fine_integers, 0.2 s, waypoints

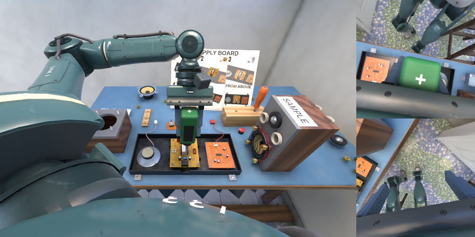R 420 -182 308, 0 0 -100, 0 -100 0, 110. L 309 196 223, -39 -31 -86, -63 77 1, 42. Base. Head 40 45. Camera 92 51 526, 55 46 -70, 64 -77 0
41999,-18204,30828,-31406,10,-4,11000,30871,19590,22292,8866,-24806,2310,4187,0,0,0,6929,7786

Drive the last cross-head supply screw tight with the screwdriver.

42033,-18117,30769,-31413,4,7,11000,33172,16825,20989,8896,-24766,2351,3199,0,0,0,6923,7783
